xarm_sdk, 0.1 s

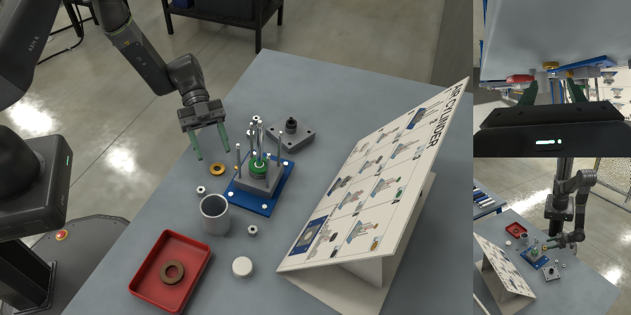R 547 -60 49, 10 -89 -45, 99 11 0, 58. Base. Camera 501 -616 660, 12 64 -76, 97 -23 -4
arm.set_servo_cartesian([546.5, -59.7, 49.4, 179.9, 63.3, 96.4])
arm.set_gripper_position(451)
base.move(0.0, 0.0, 0.0)

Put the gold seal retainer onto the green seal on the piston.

arm.set_servo_cartesian([546.7, -65.8, 36.9, 179.9, 63.2, 96.4])
base.move(0.0, -0.1, 0.0)
